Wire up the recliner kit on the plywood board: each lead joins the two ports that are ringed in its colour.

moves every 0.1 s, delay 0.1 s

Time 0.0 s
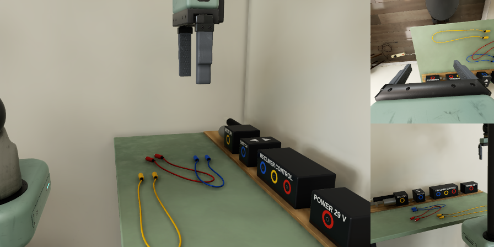C513 R499515391500600500477500597110e411440404

hold
R500502504500499500500
R501506511500496499492
R504511523500492499500
R506518536501488498493
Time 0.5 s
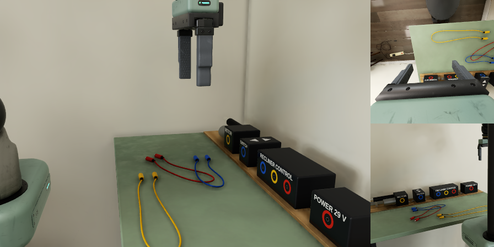C513 R499517394501600500473500596102e410440405

R506523544501486498500
R506523547501485497494
R507524548501484497500
R507524548502484497494
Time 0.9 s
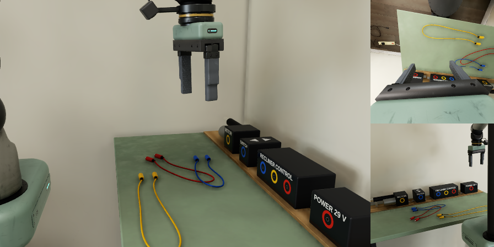C513 R502526413504600502453500588089e413440407

R507524549502484498500
R506524548502485498493
R506524548502485498500
R506524549503484498494
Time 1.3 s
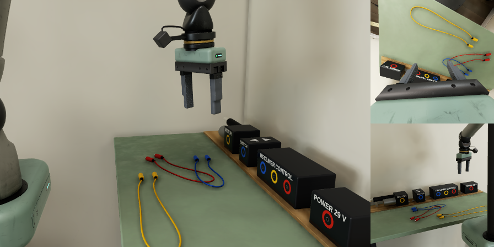C513 R504537435506600505433500574076e420442408

R507524549503484498500
R507524548503484498493
R506524548503484498500
R506524548502485498494
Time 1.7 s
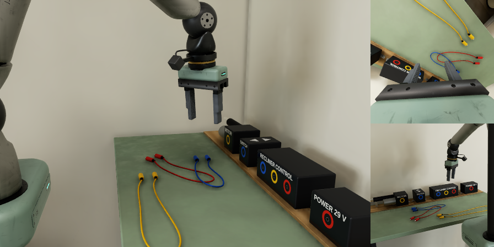C513 R507548456507599511417499556063e431446412

R506524549503485498500
R505524549503484498493
R505524548503484499500
R506523549503484499494
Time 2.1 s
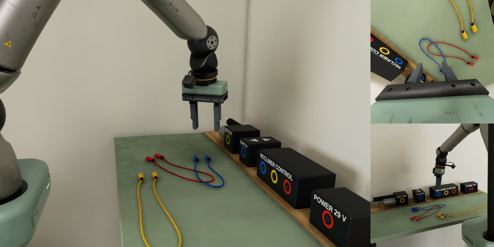C513 R509559478506599516406500534050e444453418

R506524548503484499500
R505524548503485499493
R506524548503485499500
R505524548503484499496
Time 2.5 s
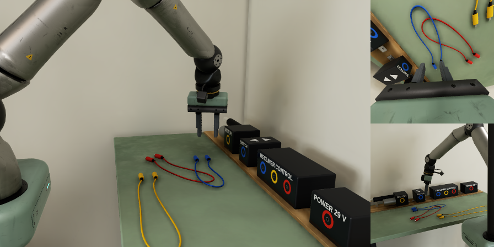C513 R512569499502598521401499511037e457465427

R505524544503484500500
R504524539503485500500
R503521527503488500500
R501516513501491500500
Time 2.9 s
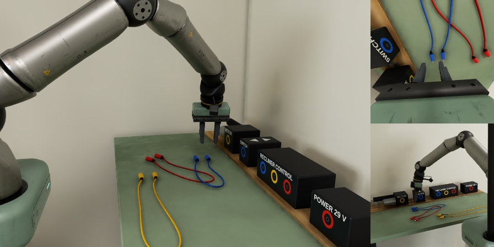C513 R513580518496597525401499487033e467480437

R500509504501495499500
hold
R500500500500500500500
hold
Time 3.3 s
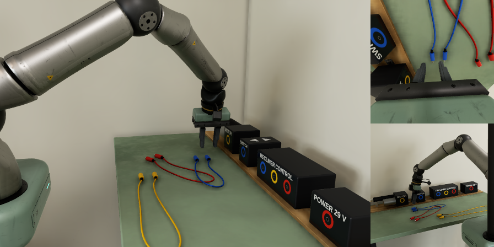C513 R513583520495597526402500481033e470485439

hold
hold
hold
R500506500
R500514500e506509499
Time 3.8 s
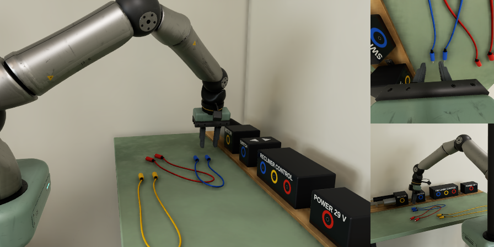C513 R513583520495597525402500481033e470485440

R499522499
R499524499
R499518500
R500511500
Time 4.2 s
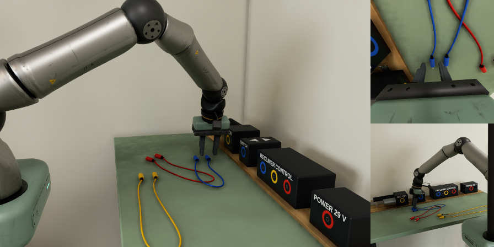C513 R513592520495597525402500481033e472489440

hold
R500501500
R500500500500500500467
hold
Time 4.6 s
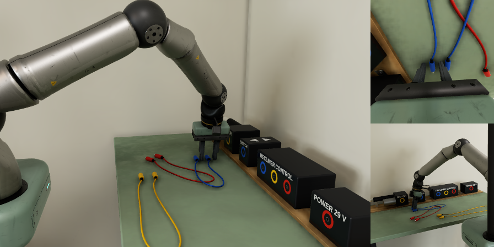C513 R513594520495597525402500481033e473491441

hold
hold
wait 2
R500491500500502500500
R500481500500505500500
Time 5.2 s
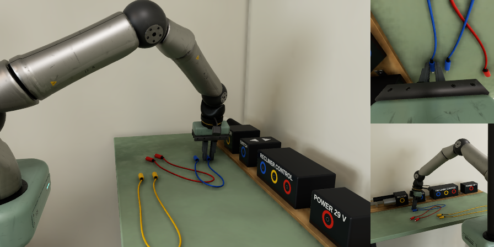C513 R513594520495597525402500481013e473491441

R501466498500509500500
R502457496500513500500
R502461488500517500500
R503474481500519500500
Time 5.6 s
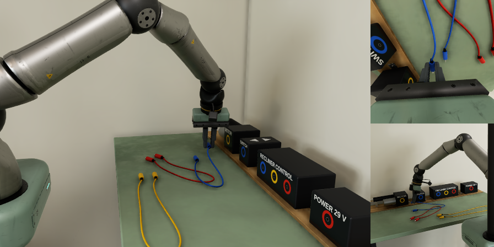C513 R514581519499597526400500494013e468482439

R504486475500519500500
R504495472500519500500
R505500470500519500500
R505500470500519501500
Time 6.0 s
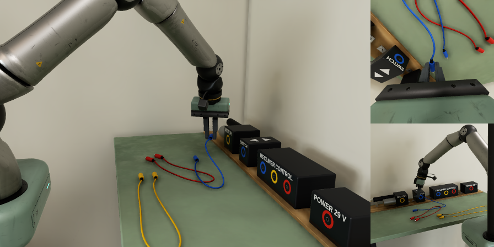C513 R515574509506597525403500523013e461471434

R505499471500519501500
R505500471499519500500
R505500470499519500500
R504499470500519500500
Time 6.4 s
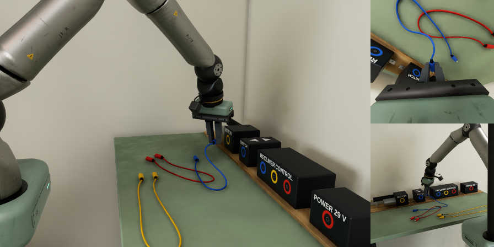C513 R518574495513597522414500551013e456465431

R504500469500519500500
R504500470499520500500
R505500470499519500500
R504500470500519500500
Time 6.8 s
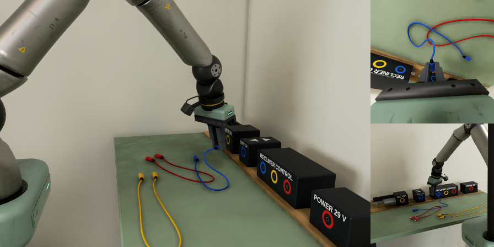C513 R519573482519597517432500574013e452461429

R505500470500519500500
R506501472500519500500
R511505479500519500500
R514509486499518500500
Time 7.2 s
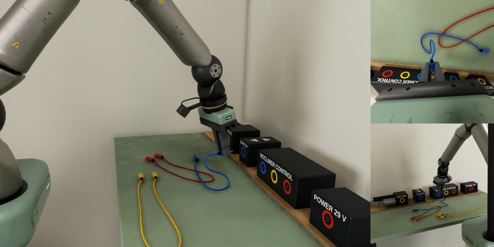C513 R522574469523597512457500590013e448458429

R514510494499513500500
R512507499500508499500
R507504500500504499500
hold
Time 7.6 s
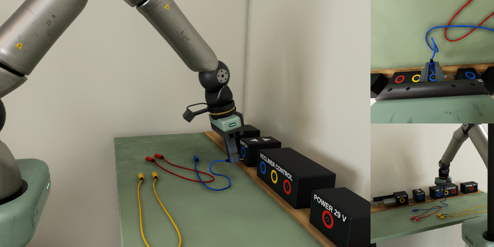C513 R528577466525597506476500597013e451461433

hold
hold
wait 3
R506504501
R513508503500500501500
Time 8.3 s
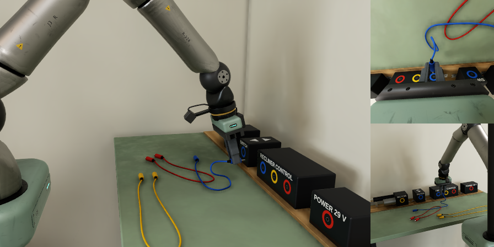C513 R528577466526597506477500597013e451461434

R519512504
R523513505
R522511505
R520507505
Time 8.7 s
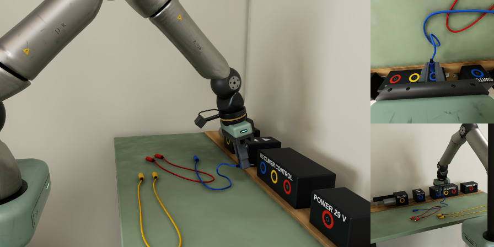C513 R536582467524597506477500597013e458468435

R518503504
R516501504
R514500503
R514500503
